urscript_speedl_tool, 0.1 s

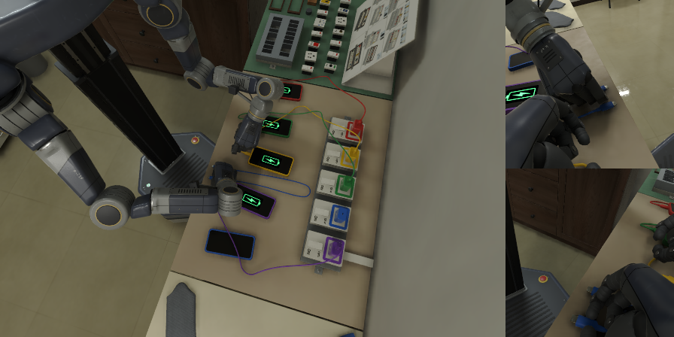R -173 923 322, -42 90 8, 16 -1 99, 1, tips 17 34 106, 19 57 109, 6 43 65, -10 41 58, -21 40 53. L -97 880 437, -43 90 9, 20 0 98, 11, tips 17 -29 107, 17 -65 108, 7 -44 74, -10 -40 66, -22 -39 59. Base. Camera 920, -4 93 36, 100 4 0

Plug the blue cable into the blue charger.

speedl(in_tool([0.032, -0.009, -0.007, 0.00, 0.00, 0.00]), a=5) # right
rq_move(254) # right
set_thumb([0.000, 0.000, 0.000]) # right
set_index([0.000, 0.000, 0.000]) # right
set_middle([0.000, 0.010, -0.014]) # right
set_ring([-0.009, 0.007, -0.014]) # right
set_little([-0.003, 0.008, -0.017]) # right
speedl(in_tool([0.000, 0.000, 0.000, 0.00, 0.00, 0.00]), a=5) # left
rq_move(227) # left
set_thumb([0.000, 0.000, 0.000]) # left
set_index([0.000, 0.000, 0.000]) # left
set_middle([0.000, 0.000, 0.000]) # left
set_ring([0.000, 0.000, 0.000]) # left
set_little([0.000, 0.000, 0.000]) # left
set_base([0.000, 0.000, 0.00])
